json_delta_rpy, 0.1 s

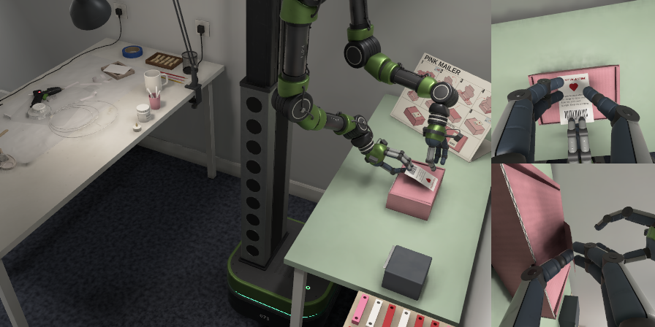R 424 2 909, 99 -2 -16, 16 0 99, 0, tips 0 -6 145, 12 7 147, -12 7 147. L 515 -2 962, 22 -1 -97, -22 -97 -5, 29, tips 0 24 146, 12 -22 147, -12 -22 147. Base. Camera 598 -1575 2052, -37 71 -60, 89 46 0

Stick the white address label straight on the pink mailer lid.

{"right": {"position": {"x": -0.3, "y": 0.0, "z": -1.1}, "rotation": {"roll": 0.1, "pitch": 2.7, "yaw": -0.1}}, "left": {"position": {"x": 0.9, "y": 0.0, "z": -9.2}}}
